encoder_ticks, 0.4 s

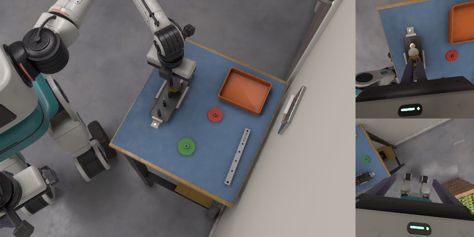R joints 126 1 -89 78 -55 99 -100, 367 62 1100, 0 0 -100, 0 -100 0, 128. L joints 91 125 -91 129 89 -90 -56, 189 507 858, 0 0 -100, 86 51 0, 10. Torso joints 296. Base. Camera 616 292 1950, -28 14 -95, 53 85 -3
3478,2059,1041,2938,1420,3170,914,128,3082,3471,1007,3511,3063,1029,1412,10,296,0,0,2048

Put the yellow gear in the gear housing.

3478,2059,1041,2937,1420,3170,914,128,3081,3471,1008,3511,3064,1028,1412,27,296,0,0,2048
